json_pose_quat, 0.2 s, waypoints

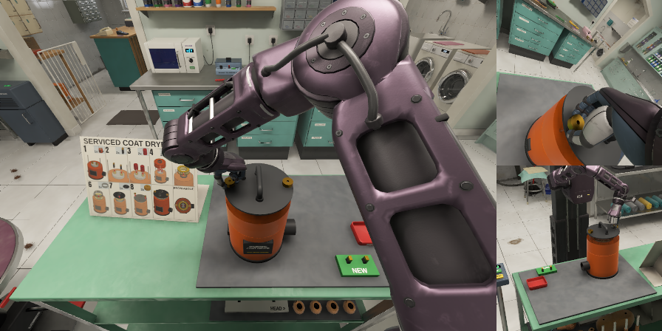R 494 13 281, 0 -1 -100, 61 -79 0, 22, tips 12 22 104, 20 56 106, 5 56 105, -8 34 55, -18 33 50. Base. Camera 135 -5 654, 75 -6 -66, -8 -100 0
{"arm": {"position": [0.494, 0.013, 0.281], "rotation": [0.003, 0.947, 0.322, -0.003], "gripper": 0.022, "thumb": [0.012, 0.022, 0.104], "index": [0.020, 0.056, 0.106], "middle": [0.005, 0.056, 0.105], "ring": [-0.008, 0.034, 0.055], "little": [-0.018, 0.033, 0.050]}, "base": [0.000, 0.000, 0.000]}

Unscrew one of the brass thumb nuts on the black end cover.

{"arm": {"position": [0.493, 0.013, 0.282], "rotation": [-0.001, 0.826, 0.563, 0.000], "gripper": 0.005, "thumb": [0.015, 0.046, 0.095], "index": [0.018, 0.041, 0.101], "middle": [0.005, 0.044, 0.099], "ring": [-0.008, 0.034, 0.052], "little": [-0.017, 0.033, 0.048]}}
